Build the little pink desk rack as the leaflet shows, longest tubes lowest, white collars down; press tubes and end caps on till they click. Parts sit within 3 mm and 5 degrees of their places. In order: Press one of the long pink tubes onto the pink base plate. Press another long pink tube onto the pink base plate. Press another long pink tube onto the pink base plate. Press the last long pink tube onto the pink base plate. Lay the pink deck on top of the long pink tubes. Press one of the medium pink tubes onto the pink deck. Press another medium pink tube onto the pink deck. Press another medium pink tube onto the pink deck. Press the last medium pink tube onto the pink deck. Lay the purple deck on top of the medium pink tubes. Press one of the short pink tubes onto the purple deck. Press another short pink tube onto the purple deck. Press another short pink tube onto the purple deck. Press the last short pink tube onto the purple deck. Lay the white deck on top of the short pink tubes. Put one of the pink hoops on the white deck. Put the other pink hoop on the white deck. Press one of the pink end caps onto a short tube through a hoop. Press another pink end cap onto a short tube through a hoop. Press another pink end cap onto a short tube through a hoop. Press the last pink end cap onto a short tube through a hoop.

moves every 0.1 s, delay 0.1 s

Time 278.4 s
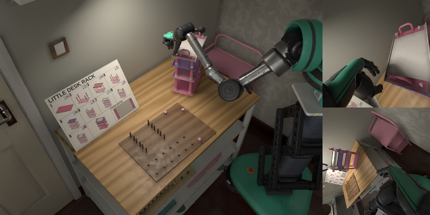C549 R694729533414512450473572564096t515488623i521606624m504606625r487607622l472604602e795701474 L512718535488599504541509409032t515476624i523430625m507430625r490460566l479461559e576708450

L486529451499487498500
L488532453500487498500
L490535456500486498500
L492539460500486498500
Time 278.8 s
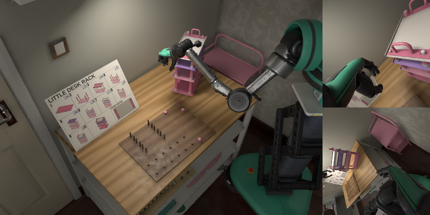C549 R694729533414512450473572564096t515488623i521606624m504606625r487607622l472604602e795701474 L507730516490599503557508418032t515476624i523430625m507430625r490460566l479461559e586714442

L493542463501486498500
L495546468501487497500
L497549473501487497500
L498552480501488498500
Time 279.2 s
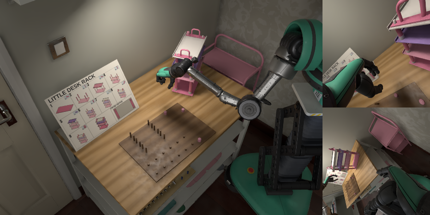C549 R694729533414512450473572564096t515488623i521606624m504606625r487607622l472604602e795701474 L505748501493600503572507431032t515476624i523430625m507430625r490460566l479461559e595718439

L499554485501489499500
L500555491501493499500
L500552495
L500537498
